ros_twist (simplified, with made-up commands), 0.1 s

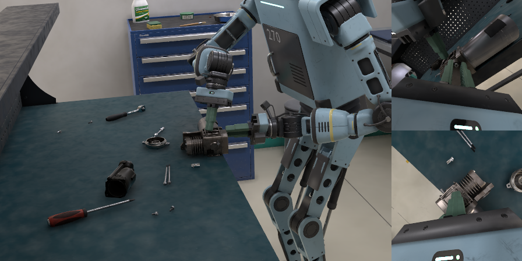R 415 122 91, 32 30 -90, 70 -71 2, 0. L 345 112 60, 97 -24 1, -13 -55 -82, 18. Base. Camera 976 1715 697, -29 -89 -34, -94 33 -5

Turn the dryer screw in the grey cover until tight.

right_twist: {linear: {x: 0.000, y: 0.000, z: 0.000}, angular: {x: 0.00, y: 0.00, z: 0.00}}
right_gripper: {position: 0.000}
left_twist: {linear: {x: 0.000, y: 0.000, z: -0.001}, angular: {x: -2.15, y: 0.47, z: 0.01}}
left_gripper: {position: 0.024}
cmd_vel: {linear: {x: 0.000, y: 0.000}, angular: {z: 0.00}}
